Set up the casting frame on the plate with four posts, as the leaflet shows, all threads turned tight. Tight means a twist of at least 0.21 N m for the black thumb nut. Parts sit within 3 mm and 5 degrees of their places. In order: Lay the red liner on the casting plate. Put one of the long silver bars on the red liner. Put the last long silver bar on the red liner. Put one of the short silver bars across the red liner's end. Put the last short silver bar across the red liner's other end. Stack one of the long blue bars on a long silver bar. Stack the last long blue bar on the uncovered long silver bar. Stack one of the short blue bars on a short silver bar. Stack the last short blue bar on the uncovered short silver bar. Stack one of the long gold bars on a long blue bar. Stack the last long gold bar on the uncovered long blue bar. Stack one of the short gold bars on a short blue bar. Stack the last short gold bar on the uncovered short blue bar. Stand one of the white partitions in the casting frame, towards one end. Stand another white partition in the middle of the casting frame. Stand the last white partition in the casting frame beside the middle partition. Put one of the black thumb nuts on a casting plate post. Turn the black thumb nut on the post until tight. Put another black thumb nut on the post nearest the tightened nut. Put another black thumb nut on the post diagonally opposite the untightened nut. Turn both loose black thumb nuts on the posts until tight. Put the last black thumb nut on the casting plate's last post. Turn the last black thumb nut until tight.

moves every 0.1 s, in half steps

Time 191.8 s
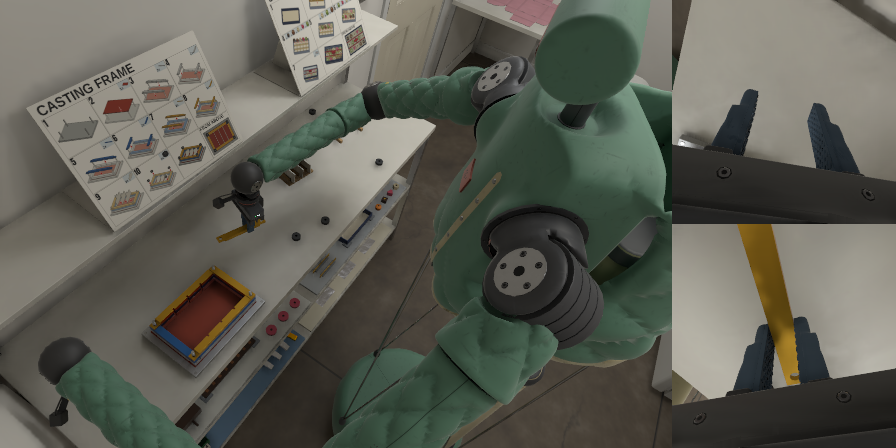C551 R463783463498600499435499576019e560716549 L398778333501600500406501533046e506717267

R449472384500426502500
R447480383500424502500
R447486383500426500500e392494418
R447490385502428500500
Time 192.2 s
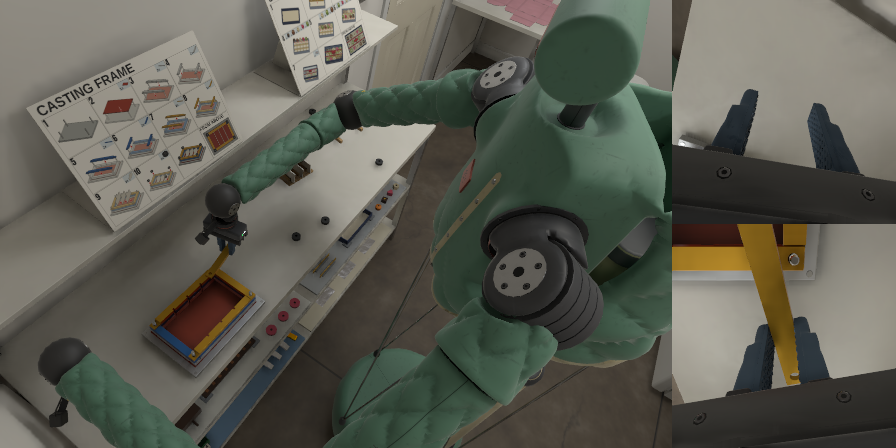C551 R451780437498600499404499529019e539716535 L398778333501600500406501533046e506717267

R445492385502428502500
R447494385500430500500
R447494385500430500500
R447496385502428500500
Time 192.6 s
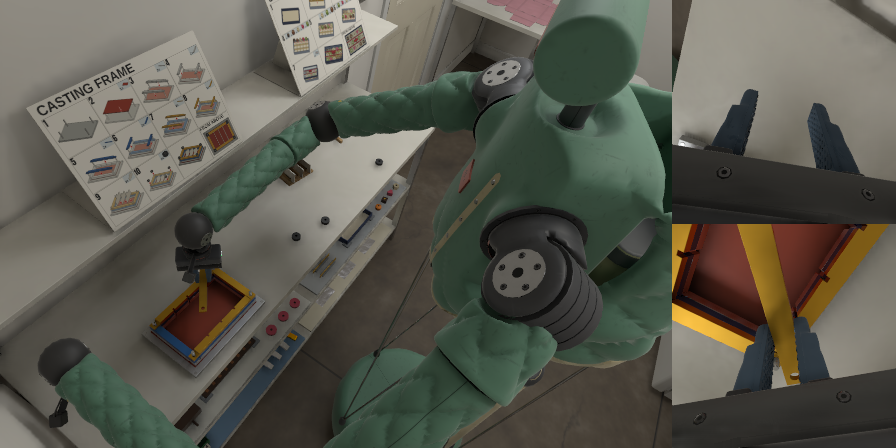C551 R438780412499600499403499476019e519713515 L398778333501600500406501533046e507717267

R447500385502428500500
R449504388500430500500
R451506396500434500500
R459506412500444500500
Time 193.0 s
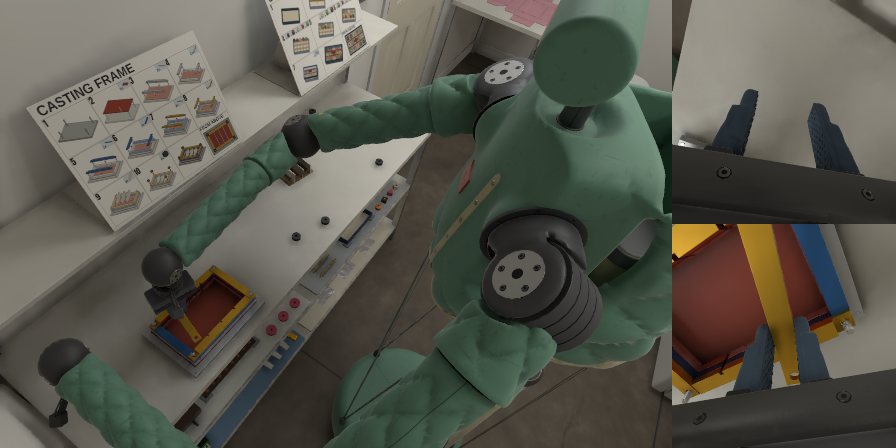C551 R427781388500600501427501431019e504708491 L398778333501600500406501533046e507717267

R470504430498456502500e461480412
R480502454498468502500e473486432
R488500474500480500500
R496498489
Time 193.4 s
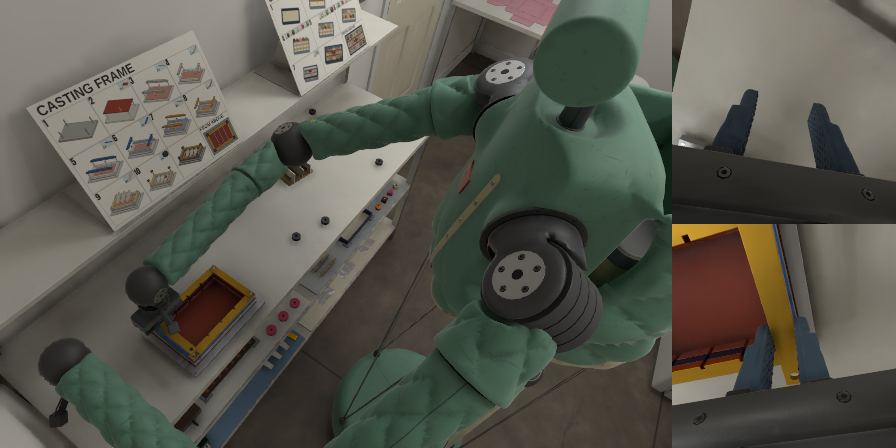C551 R422783378501600500444501417019e498705479 L398778333500600500406500533046e507717267

hold
hold
R504498501
hold
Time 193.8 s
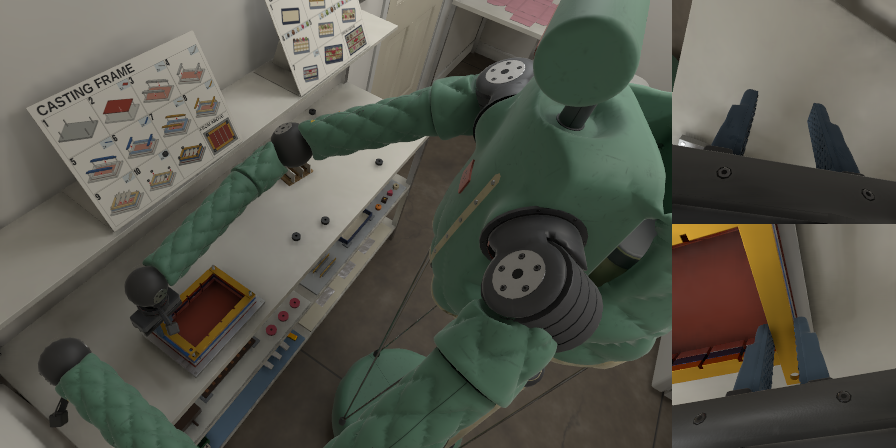C551 R422783378500600500444501417019e498704478 L398778333501600500406501533046e507717267

hold
R504496503
R503496505
hold
hold
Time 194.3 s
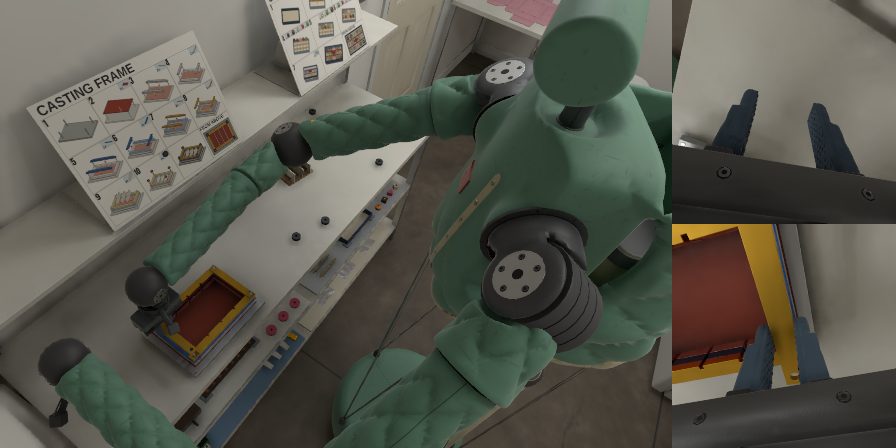C551 R422783378500600500444501417019e498705478 L398778333501600500406501533046e507717267

hold
R502498502
hold
R502504502
R502510502
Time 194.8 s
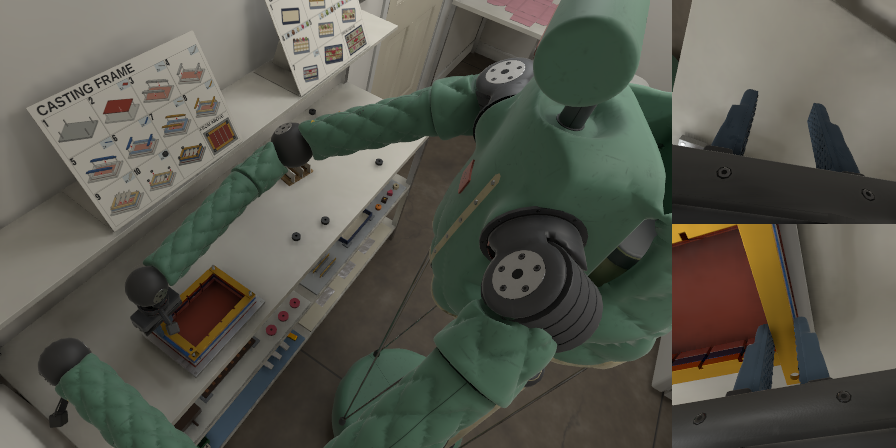C551 R422784379500600500444501417019e498705478 L398778333501600500406501533046e507717267

R502516502
R502520500
R504522501
R504522503
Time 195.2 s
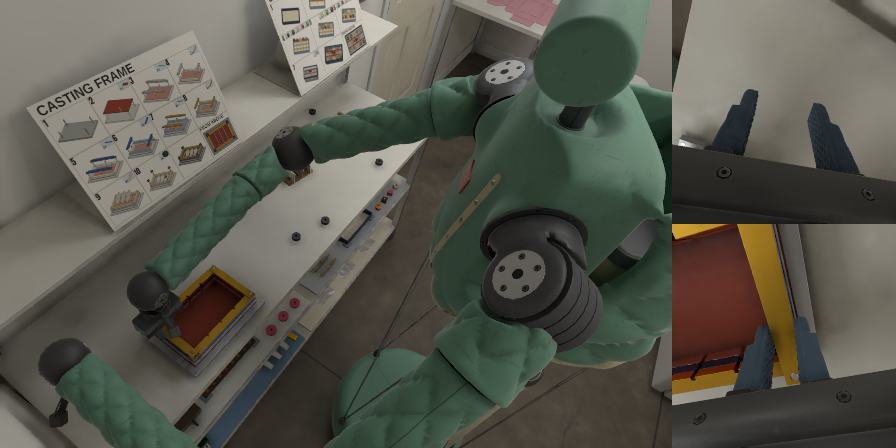C551 R422788379501600501444501417019e499707477 L398778333501600500406501533046e507717267

R502518502
R502512500
hold
R502500502498500502500
